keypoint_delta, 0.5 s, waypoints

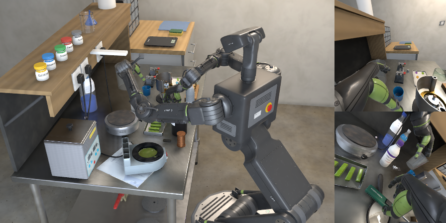R 4 1010 1701, -3 100 2, -86 -3 50, 28, tips 13 15 125, 21 82 126, 5 33 82, -12 82 122, -21 38 54. L -169 905 1879, 46 79 40, 35 26 -90, 96, tips 15 12 123, 23 -105 124, 6 -107 125, -10 -41 66, -21 -39 60. Base. Camera 1873, -1 52 85, 100 2 0

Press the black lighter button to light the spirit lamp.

R506532503505500498498500503t500500500m501500501r500500500l500501500 L500500500500500500500500501t500501500i500500501m500500500r500500499l500500500 B500500500
